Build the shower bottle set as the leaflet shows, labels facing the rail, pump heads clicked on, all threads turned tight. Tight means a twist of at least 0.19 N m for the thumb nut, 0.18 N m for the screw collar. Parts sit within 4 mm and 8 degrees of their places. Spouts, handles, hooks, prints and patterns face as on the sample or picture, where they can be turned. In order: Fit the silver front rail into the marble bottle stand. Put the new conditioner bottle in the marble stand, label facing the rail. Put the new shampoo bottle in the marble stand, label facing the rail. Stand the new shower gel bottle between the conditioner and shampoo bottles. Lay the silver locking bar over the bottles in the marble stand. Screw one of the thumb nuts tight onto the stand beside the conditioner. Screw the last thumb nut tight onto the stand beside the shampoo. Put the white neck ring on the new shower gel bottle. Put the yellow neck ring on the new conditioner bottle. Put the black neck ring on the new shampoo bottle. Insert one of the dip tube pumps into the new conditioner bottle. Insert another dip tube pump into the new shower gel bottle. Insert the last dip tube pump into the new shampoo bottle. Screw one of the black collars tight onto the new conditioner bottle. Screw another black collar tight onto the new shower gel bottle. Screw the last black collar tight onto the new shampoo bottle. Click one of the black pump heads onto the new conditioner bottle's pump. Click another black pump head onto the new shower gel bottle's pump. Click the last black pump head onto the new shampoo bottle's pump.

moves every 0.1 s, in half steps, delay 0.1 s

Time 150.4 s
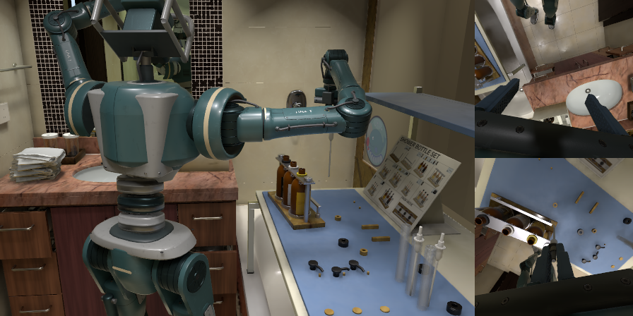C516 R573565567501600499577499436011e571542498 L423514611499600500410499543110e360487581

R424472522e491462524
R435486512e492466512
R454496506e495478504
R473502504501500502500e497486499
R489504501
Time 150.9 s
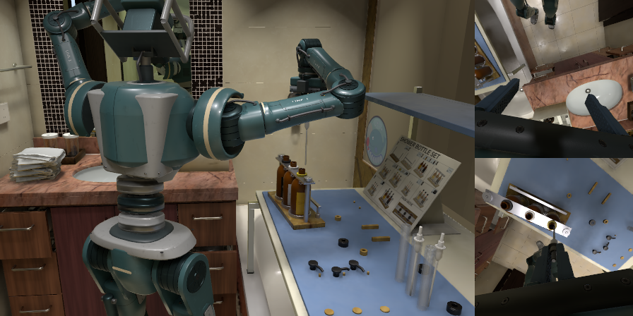C516 R555558573502600500577499436011e570532504 L423514611499600500410499543110e360487581

hold
hold
hold
R500506500501500502500
R500516500e502500490
R500526500e502498486
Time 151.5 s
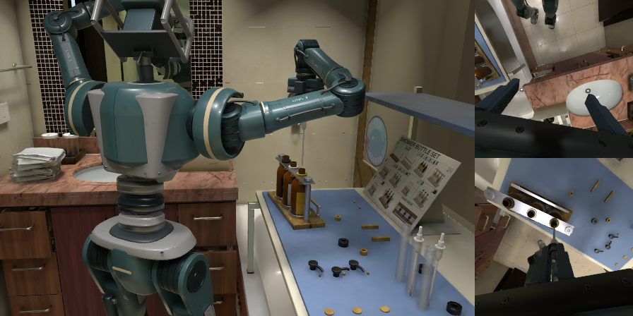C516 R554559573500600500577500436011e569532504 L423514611499600500410499543110e360487581

R500538500e503504488
R500560500
R500580500
R502590499
R502590499
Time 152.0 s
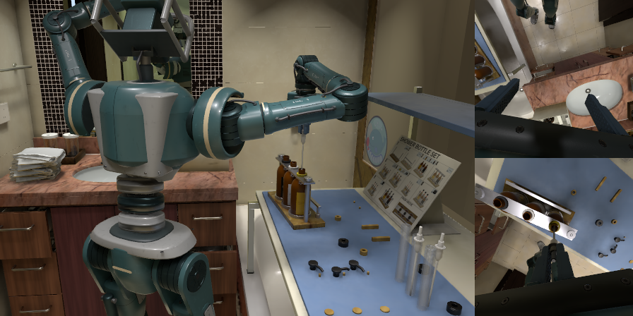C516 R554573573500600500577500436011e571535500 L423514611499600500410499543110e360487581

R500588500
R498584501
R500570500
R500550500
R500530500
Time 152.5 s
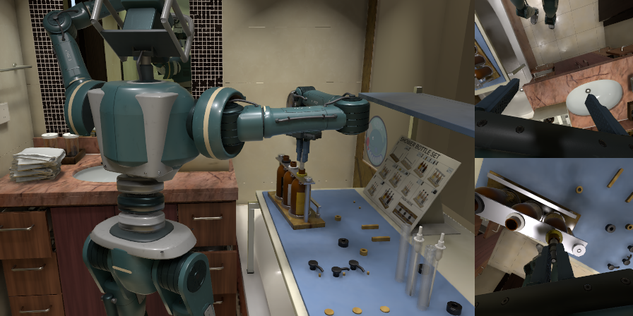C516 R554597573500600500577500436011e572543498 L423514611499600500410499543110e360487581

R500518500
R500508500
hold
hold
R500502500500500500516
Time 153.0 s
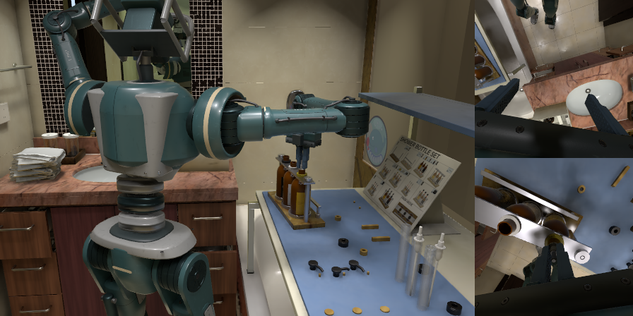C516 R554601573500600501577500436011e572545498 L423514611499600500410499543110e360487581

hold
hold
hold
R500488500
R500470500
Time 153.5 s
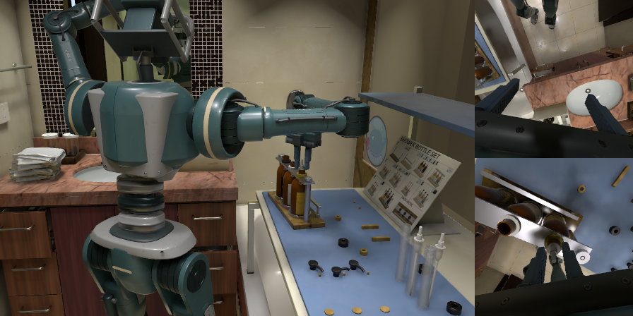C516 R554602572500600500577500436027e572545498 L423514611499600500410499543110e360487581

R501456497500498500500
R504454494500496500500
R509456482500494500500
R519462465500492500500
R529470445500488500500
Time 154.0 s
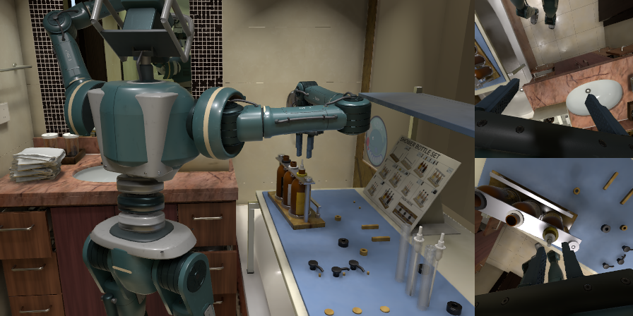C516 R555590570500600501579500439027e572542496 L423514611499600500410499543110e360487581

R538478425500486500500
R545486411499488498500
R548492407499488498500
R548500407499486498500
R548504407500486500500
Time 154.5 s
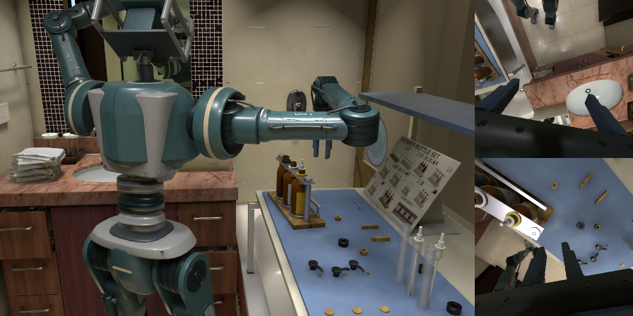C516 R566585547501600501586500449027e569544474 L423514611499600500410500543110e360487581

R545508407498486501500
R544512405499486498500e460520419
R545514407499482498500e457524421
R545514407499478498500e455526431
R543512407499474498500e453522436
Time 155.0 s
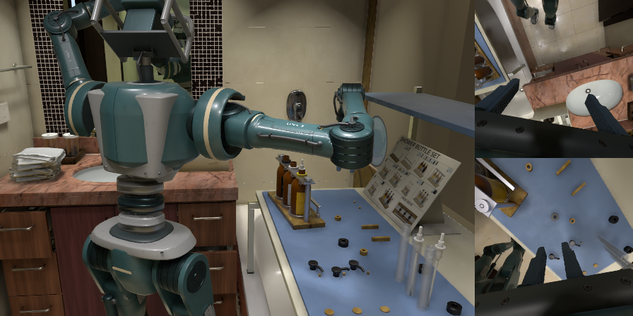C516 R578588521501600501593499463027e559550451 L423514611499600500410500543110e360487581

R540510406500472500500e453514440
R542508406500472500500e452498445
R544506405499478498500e454490453
R546504408499484498500e457480458
R548508407499486498500
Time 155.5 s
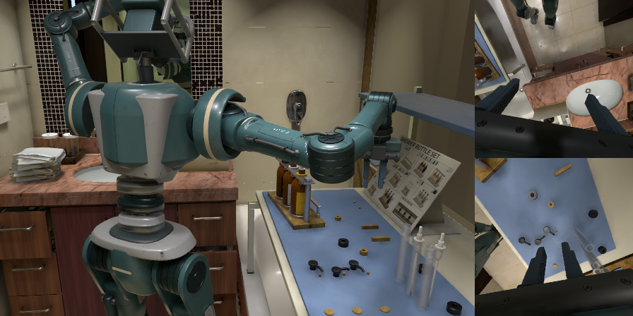C516 R590590494502600502599499485027e545552435 L424514611499600500410499543110e360487581

R548510407499488498500
R548512407499490498500
R546514413499490498500
R539514422499490498500e490506493
R531514439499492498500
